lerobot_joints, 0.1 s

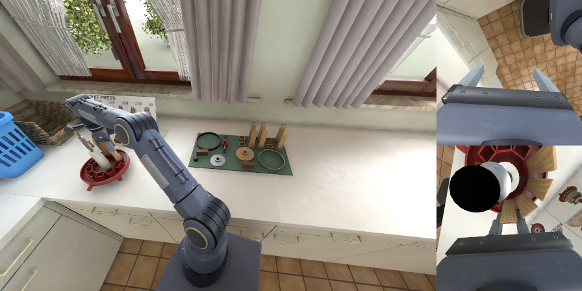R joints 12 49 -2 38 -17 88 -60, 618 -400 151, 1 1 -100, 73 -69 0, 27. L joints -17 21 12 59 -23 109 -82, 451 162 384, -1 0 -100, -97 26 1, 110. Torso joints 581. Base. Head -74 46. Camera -4 -78 662, 19 -67 -72, -96 -28 0
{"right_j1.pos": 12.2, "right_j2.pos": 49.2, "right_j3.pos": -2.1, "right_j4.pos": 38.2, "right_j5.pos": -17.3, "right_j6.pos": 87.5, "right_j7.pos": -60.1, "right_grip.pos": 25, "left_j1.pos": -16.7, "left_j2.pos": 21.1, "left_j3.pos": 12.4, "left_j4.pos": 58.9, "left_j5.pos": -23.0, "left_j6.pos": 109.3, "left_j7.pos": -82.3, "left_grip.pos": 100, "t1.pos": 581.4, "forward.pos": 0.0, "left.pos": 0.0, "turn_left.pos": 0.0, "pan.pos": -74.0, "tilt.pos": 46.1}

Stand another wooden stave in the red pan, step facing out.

{"right_j1.pos": 12.2, "right_j2.pos": 49.1, "right_j3.pos": -2.2, "right_j4.pos": 38.8, "right_j5.pos": -17.5, "right_j6.pos": 87.1, "right_j7.pos": -59.9, "right_grip.pos": 1, "left_j1.pos": -16.7, "left_j2.pos": 21.0, "left_j3.pos": 12.5, "left_j4.pos": 59.0, "left_j5.pos": -23.0, "left_j6.pos": 109.3, "left_j7.pos": -82.2, "left_grip.pos": 100, "t1.pos": 581.4, "forward.pos": -0.1, "left.pos": 0.0, "turn_left.pos": 0.0, "pan.pos": -73.9, "tilt.pos": 46.1}
